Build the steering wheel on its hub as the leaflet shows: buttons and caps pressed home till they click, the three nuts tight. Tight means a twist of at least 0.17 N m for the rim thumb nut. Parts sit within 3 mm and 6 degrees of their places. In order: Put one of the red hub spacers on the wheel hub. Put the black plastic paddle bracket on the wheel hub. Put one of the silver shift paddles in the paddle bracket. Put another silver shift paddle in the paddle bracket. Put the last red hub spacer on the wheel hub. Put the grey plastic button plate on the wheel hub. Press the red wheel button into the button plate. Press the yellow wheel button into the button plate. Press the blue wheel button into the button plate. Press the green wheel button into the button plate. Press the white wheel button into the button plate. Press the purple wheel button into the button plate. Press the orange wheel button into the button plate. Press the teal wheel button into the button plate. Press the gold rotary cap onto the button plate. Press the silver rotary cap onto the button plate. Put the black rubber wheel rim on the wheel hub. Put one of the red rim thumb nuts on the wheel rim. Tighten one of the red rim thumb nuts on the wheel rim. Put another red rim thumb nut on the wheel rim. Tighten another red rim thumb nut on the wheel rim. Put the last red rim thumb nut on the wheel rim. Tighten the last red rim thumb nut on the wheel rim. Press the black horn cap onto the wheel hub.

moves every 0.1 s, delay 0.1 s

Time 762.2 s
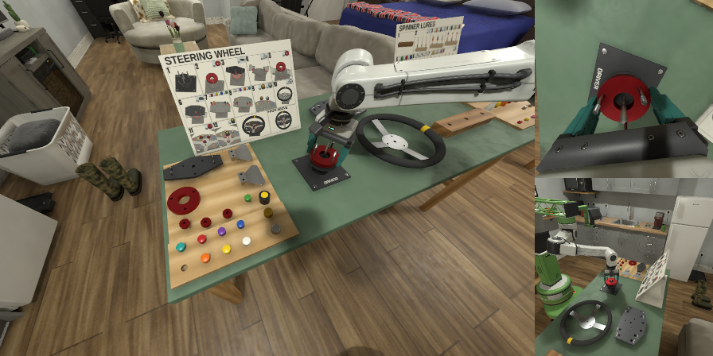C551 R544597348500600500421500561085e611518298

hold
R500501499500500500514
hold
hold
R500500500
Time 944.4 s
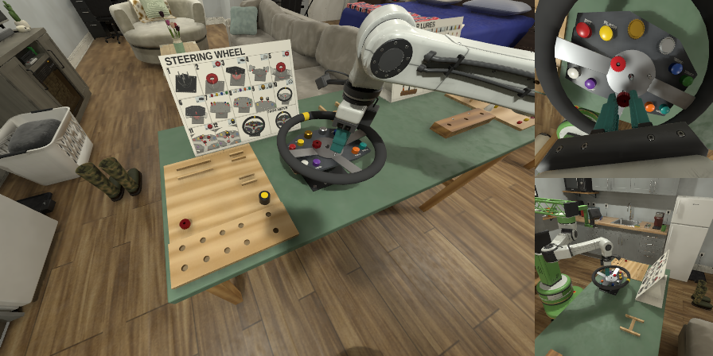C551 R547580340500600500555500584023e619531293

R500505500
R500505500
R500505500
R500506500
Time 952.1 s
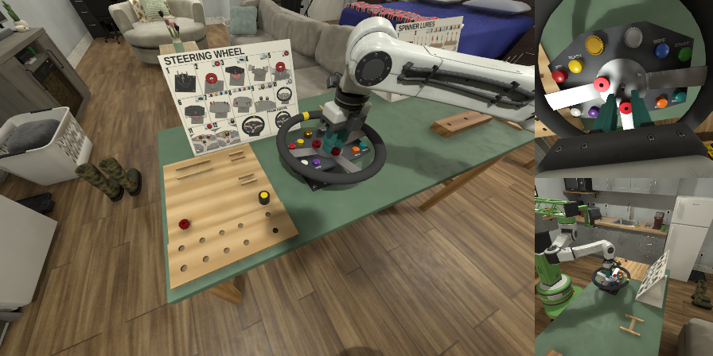C551 R545584343500600500592500539027e617533295

R505500482
R507500490
R509500499e506499494
R505500508e500498500
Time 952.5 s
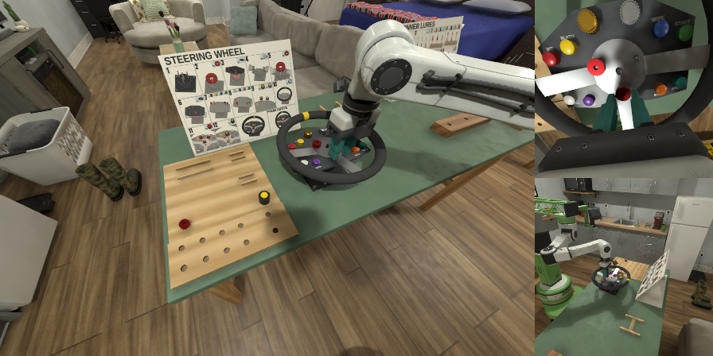C551 R548584337500600501592499539026e621534291

R499500514500500500500e494497506
R496500519
R495499518
R493499510
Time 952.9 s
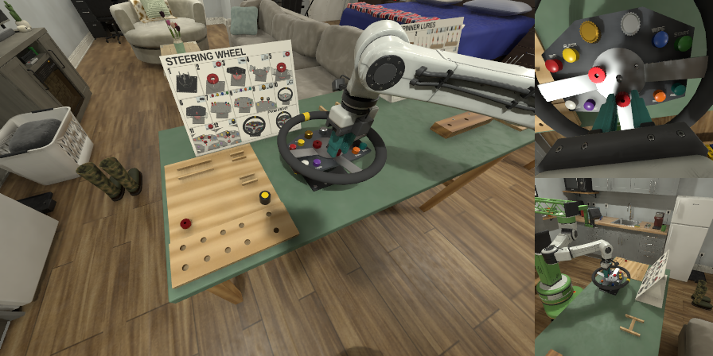C551 R548584341499600500592501540027e619534293

R492499501
R496499492
R501500485
R504500481
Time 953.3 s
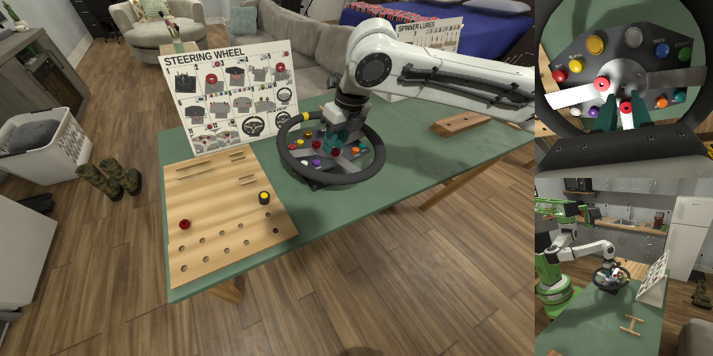C551 R545584343500600500592500539027e617533295

R505500482
R507500489
R509500498
R507500502
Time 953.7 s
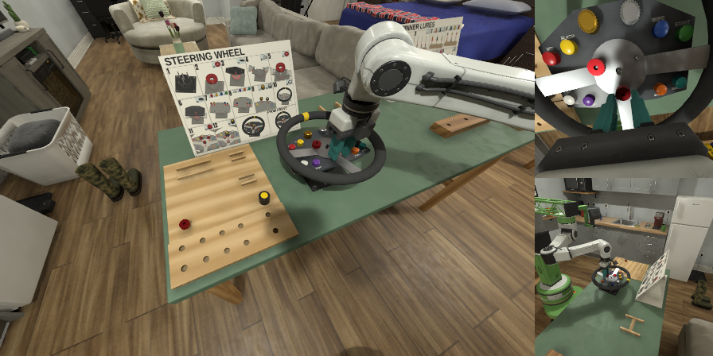C551 R548584337501600501592499539026e621534291

hold
hold
R500500508
R498500515e492495508
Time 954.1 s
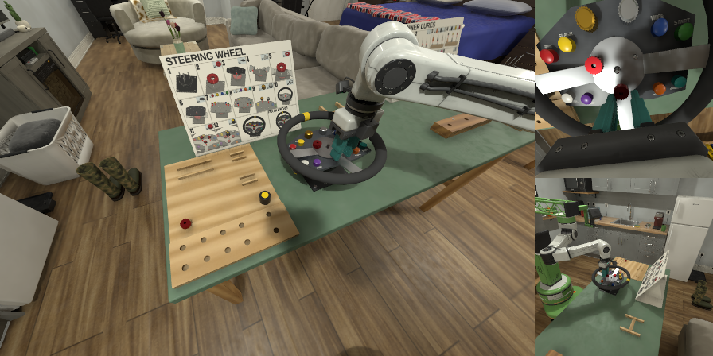C551 R549584337499600500592501540027e622535290

R496500519
R496499518
R493499510
R492499501
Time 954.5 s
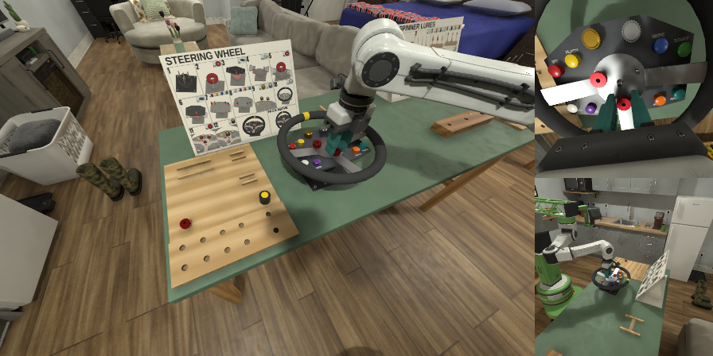C551 R547584343499600499592501540027e618533294

R496499492
R502500485
R504500481
R505500482
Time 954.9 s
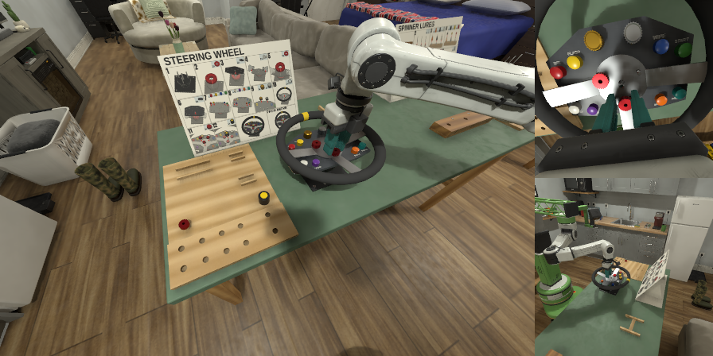C551 R546584341501600501592499539027e618533294

R507500490
R509500499
R505500508
R499500515
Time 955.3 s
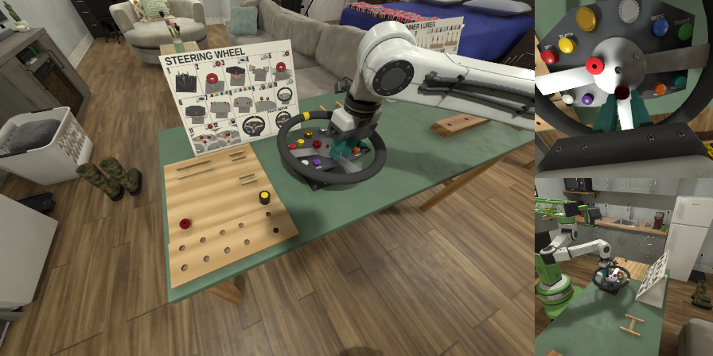C551 R549584337500600500592500539027e621534291

R496499519e491495509
R495499518
R493499510
R492500501
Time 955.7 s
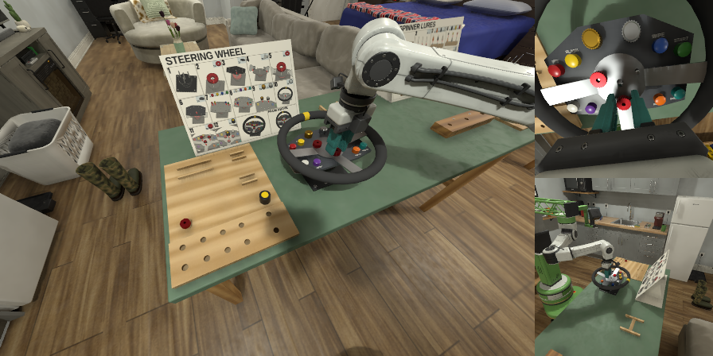C551 R547584343499600499592501540027e618533294

R496500491
R501500485
R504499481
R505500481
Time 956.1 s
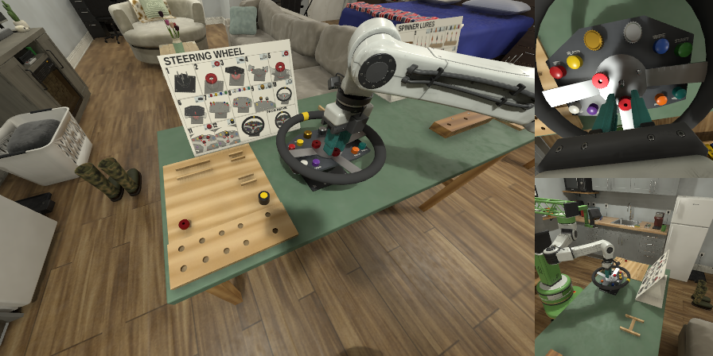C551 R546584342500600500592499539027e618533294

R507500489
R509500498
R505499508
R499500513
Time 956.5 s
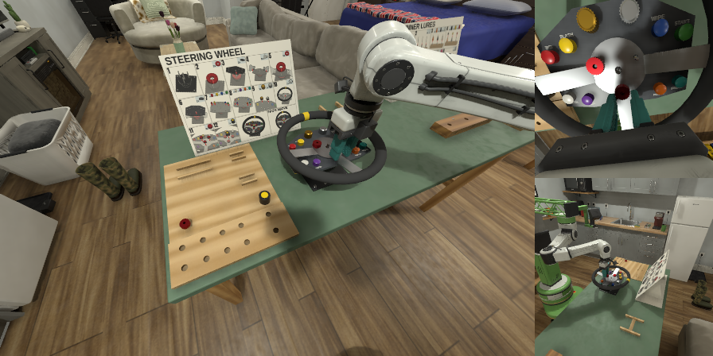C551 R549584337500600501592500539027e621534291

R496500511
R496500505
R497499501500501500486e498497502
Re499497501
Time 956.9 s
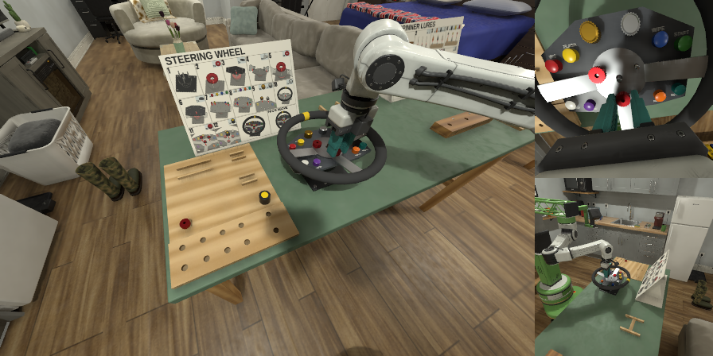C551 R548584340500600500592500540026e619534293

hold
hold
hold
hold
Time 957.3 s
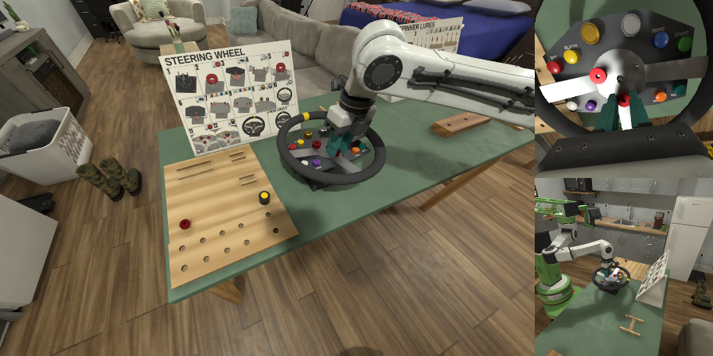C551 R547584340500600500592500539023e619534293

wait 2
R500500500500515500500
R500500500500530500500
R500500500501537500500e500498500
R500500500500493500500
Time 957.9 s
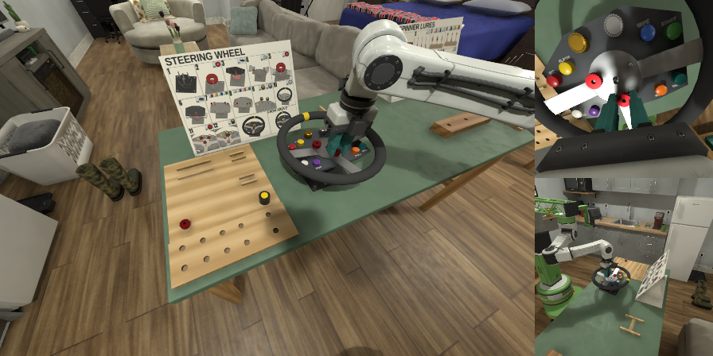C551 R547584340500600500599500513023e619534293

hold
hold
hold
R500500500500499500500
R500500500500503500500
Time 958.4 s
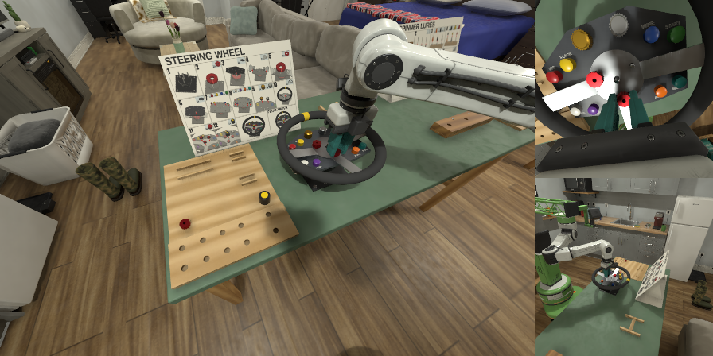C551 R547584340500600500597500525023e619534293

R500500500500517500500
R500500500500529500500
R500500500500522500500
hold
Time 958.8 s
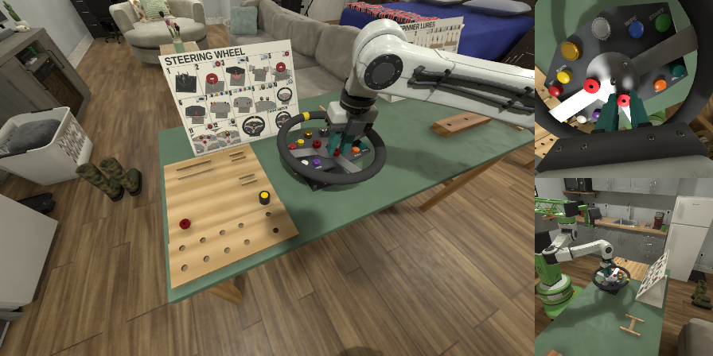C551 R547584340500600500600500500023e619534293

hold
R500500500500504500500
R500500500500517500500
R500500500500532500500
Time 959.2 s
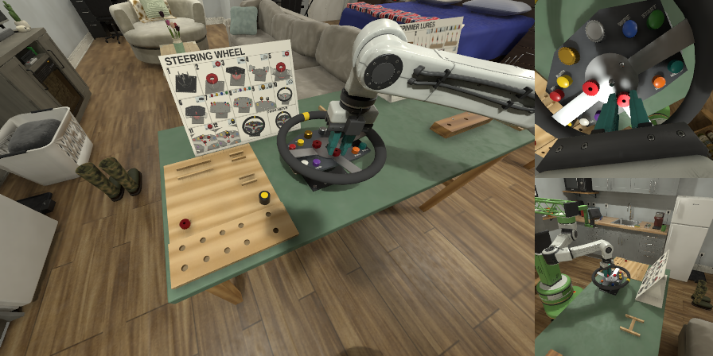C551 R547584340500600500600500494023e619534293

R500500500500539500500e500499500
R500500500500538500514
R499500500500525500507
hold
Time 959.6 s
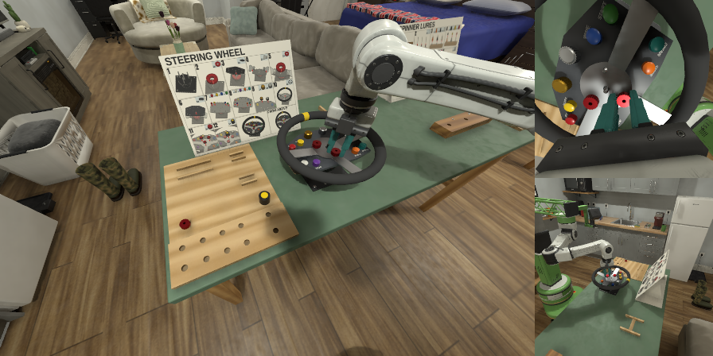C551 R547584341500600500585500447023e619535293

hold
hold
hold
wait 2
R501490499
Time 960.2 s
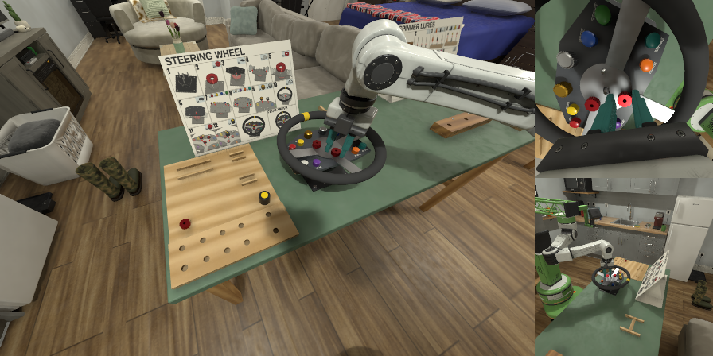C551 R547584341500600500582500443030e618535293

R499480499
R493472497
R483471493500500500507
R469480486e483482514
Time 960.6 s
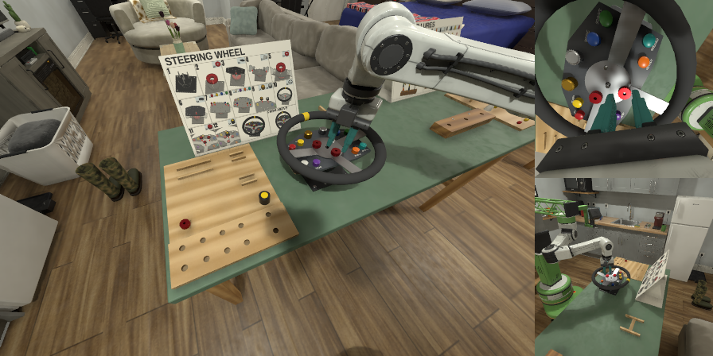C551 R546578340500600500582500443030e618531294

R455493481
R448501478500499500500
R448503477
R448503477500499500500e463498522
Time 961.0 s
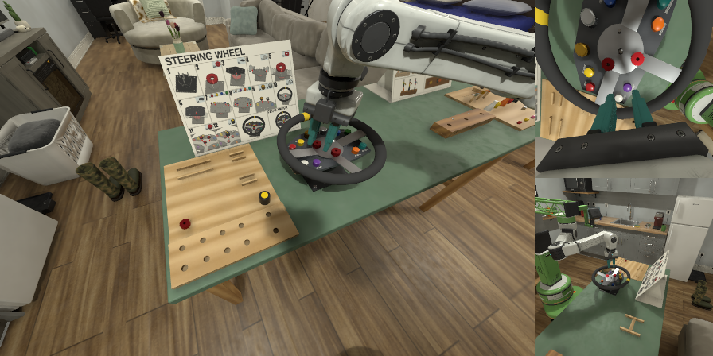C551 R529573333500600500583500444030e608527301

R448504477e460496521
R448506477e459498519
R448509477500499500500
R449511478
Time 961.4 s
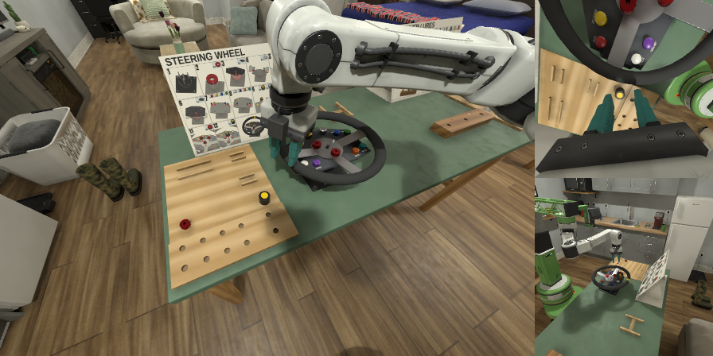C551 R507575323500600500583500444037e592525310

R449513479500499501500
R450516479e453507511
R450517478e451506508
R451517478500499500500
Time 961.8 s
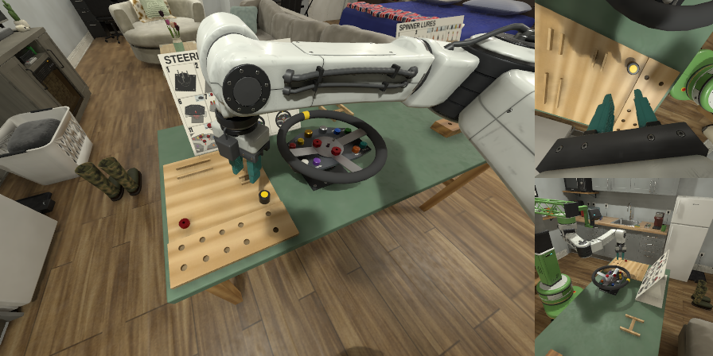C551 R489579315500600500584500445037e572528316

R451518478
R450516479
R451517479500499501500e451507496
R454518480
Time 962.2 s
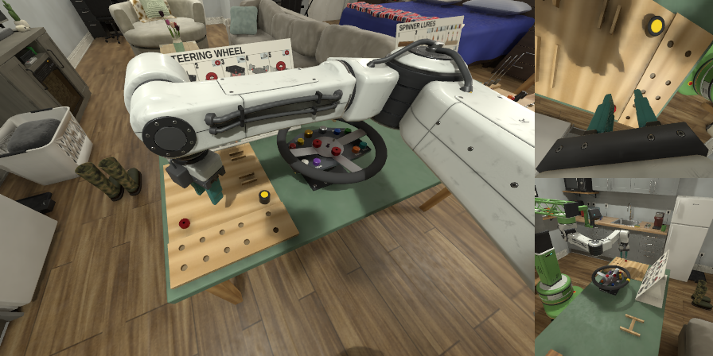C551 R468586306501600500584499446037e550532317

R460518483
R475517489
R490515495501499500500
R498509499
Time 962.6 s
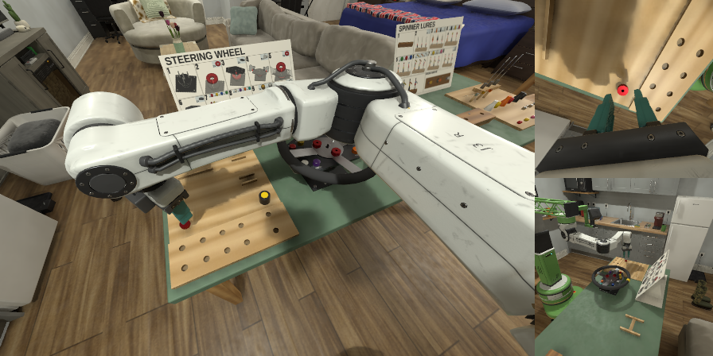C551 R449595298500600499585499447037e534536314

R499505500
hold
hold
hold
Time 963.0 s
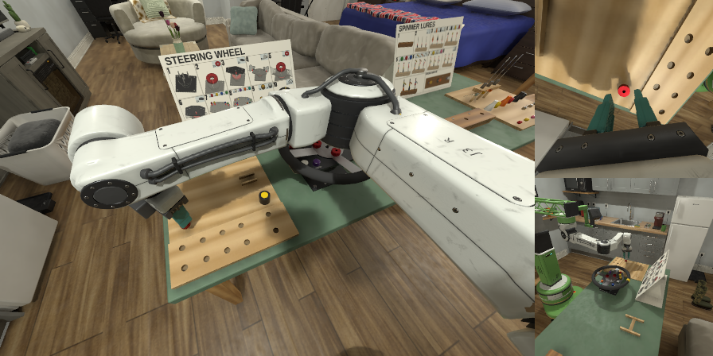C551 R448598298500600500585500448037e533538314

hold
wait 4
R501505500500498500500
R501510500500495500500
R501515500500494501500
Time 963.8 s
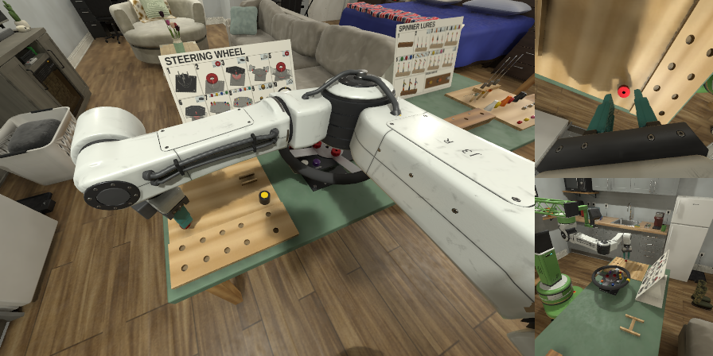C551 R448599298500600500586500448037e533538314

R500516500500495501500
R500515499
R500512499
R500506500
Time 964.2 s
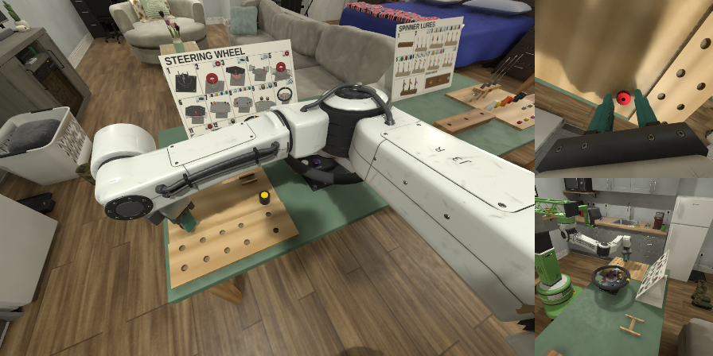C551 R448606298500600500589500454037e533542313

hold
hold
R500500499500500500476
hold
hold
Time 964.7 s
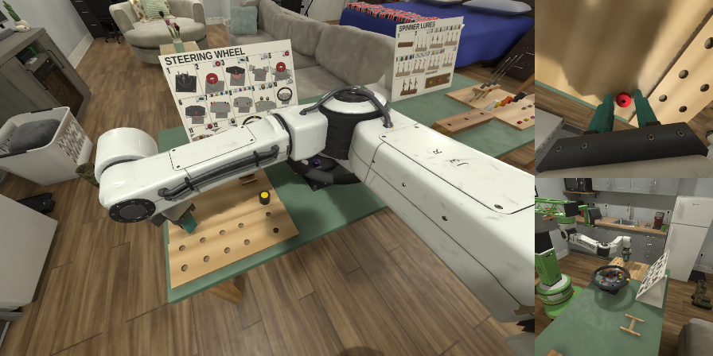C551 R448607298500600500589500454037e533543313

R500499500
hold
hold
R500498500
R500490500e499491501
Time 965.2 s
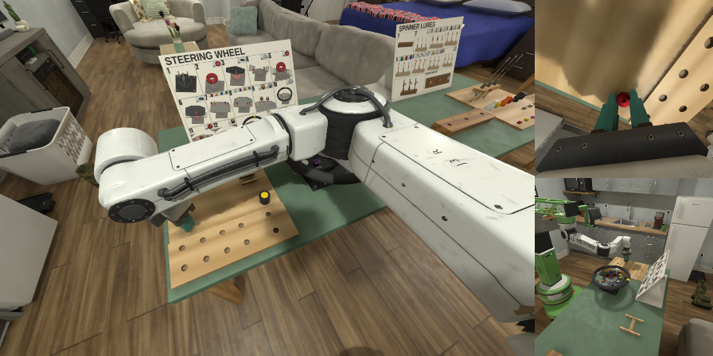C551 R448607298500600500589500454023e533543313

R502481501500499500500e500486502
R508470504500494500500e507482504
R517465509499488500500e517480506
R530468517499484500500e532479508
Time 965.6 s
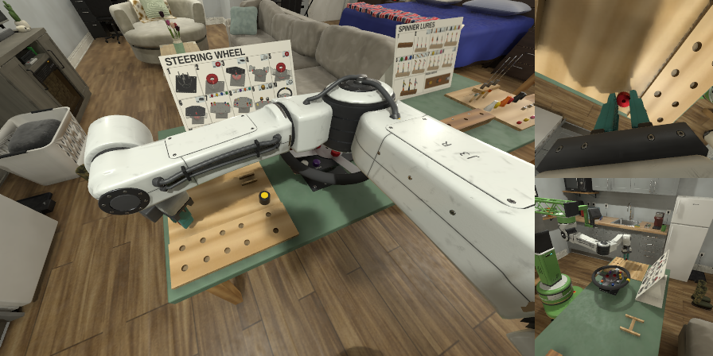C551 R450600299500600500590501457023e535539314

R542475523500483499500
R547478525500483499500
R547478526500483500500
R547479526500482500500e548488500
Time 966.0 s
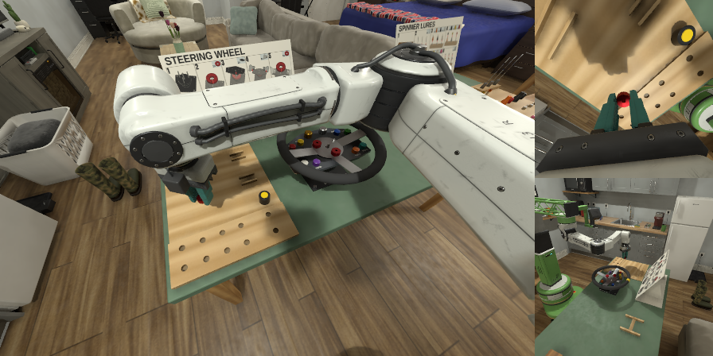C551 R465588307500600500598500480023e551531317

R547479526500482500500
R547478526500483499500
R547479526500483499500
R547481526500483500500e543489490
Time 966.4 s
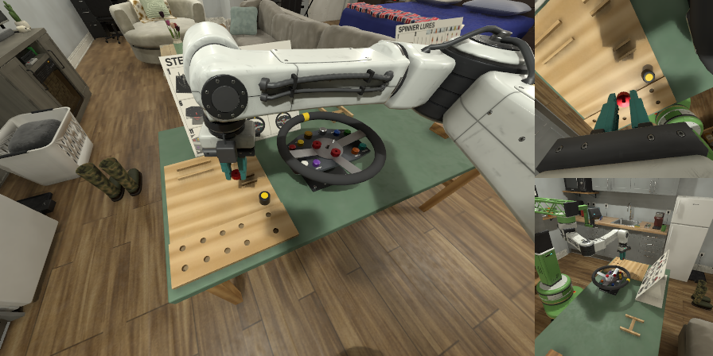C551 R485580318500600500600500506023e571528316

R548483526500482500500
R549486527500482499500
R549490528500482499500
R550495528500483500500e535502485
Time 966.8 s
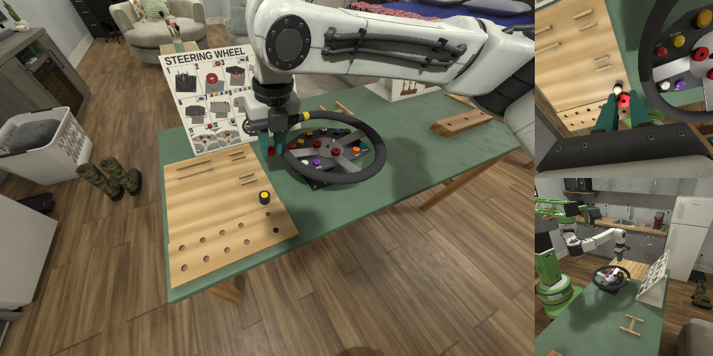C551 R505572329500600500595500531023e589524311

R550497528500483500500e533501484
R551499528500483500500e532503483
R550500528500482500500e526505485
R550500528500482500500e524505485
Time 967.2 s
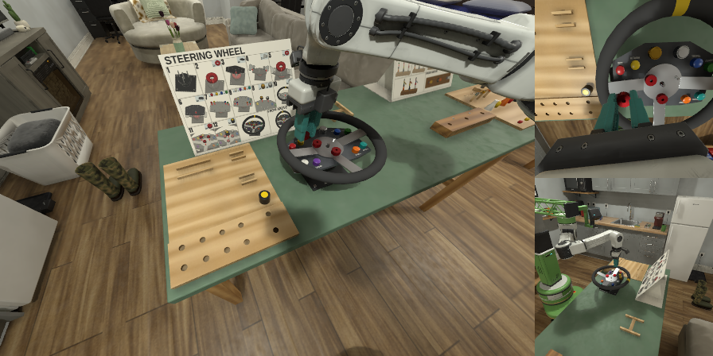C551 R526570341500600500584501554023e603525304

R548503526500483499500e520505487
R540509522501486499500e516506489
R528518516501490500500e512510491
R515520508500495500500
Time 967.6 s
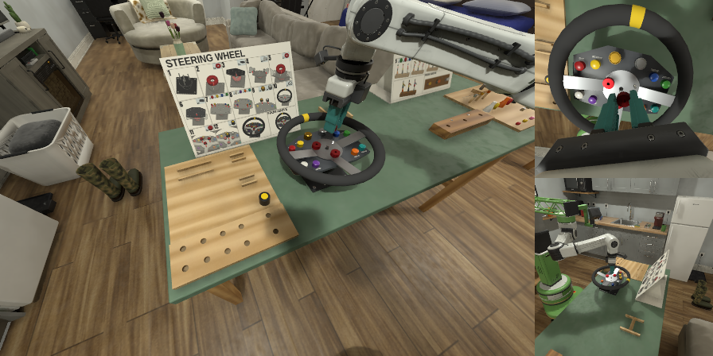C551 R546573352500600500569500572023e612529299

R506515503500498500500
R501511500
R500505500
R500501500
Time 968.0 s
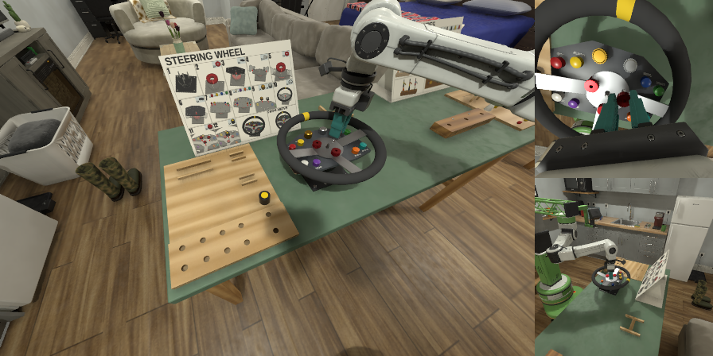C551 R550579354500600499566501575023e613532297

hold
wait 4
R499500499
hold
hold
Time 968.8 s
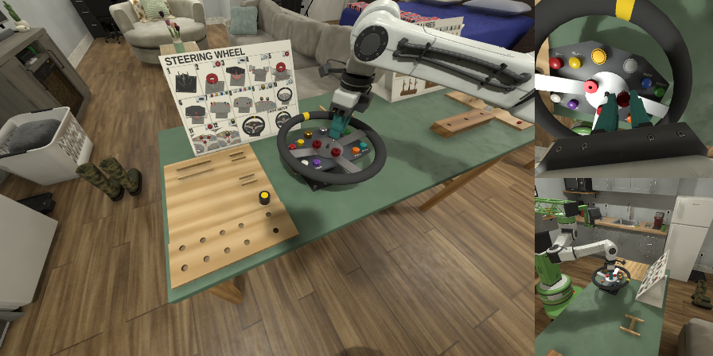C551 R550580354500600500566500575023e613532298

R500499500
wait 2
R500501500
R500503500
R500505500
R500506500
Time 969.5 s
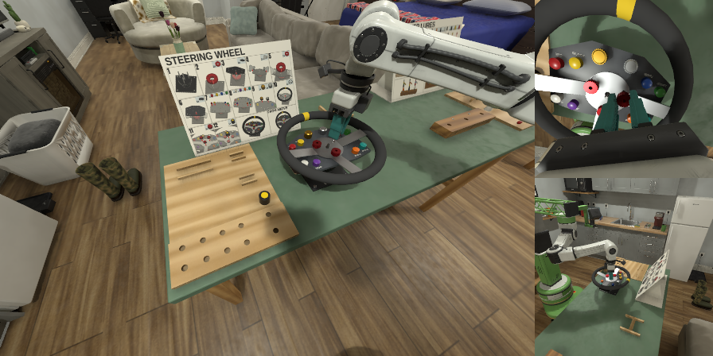C551 R550580354500600500566500575023e613533298

R500506500
R500506500
R500505499
R500506500
